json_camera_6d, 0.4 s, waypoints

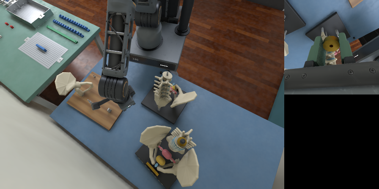R -68 25 605, 8 24 97, -55 -80 25, 29. Base. Camera 868, -7 -40 -91
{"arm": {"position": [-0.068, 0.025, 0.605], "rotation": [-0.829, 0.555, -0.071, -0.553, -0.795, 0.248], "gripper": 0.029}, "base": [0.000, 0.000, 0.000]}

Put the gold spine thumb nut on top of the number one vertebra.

{"arm": {"position": [0.012, -0.042, 0.538], "rotation": [-0.537, 0.812, -0.230, -0.841, -0.493, 0.223], "gripper": 0.000}, "base": [0.000, 0.000, 0.000]}
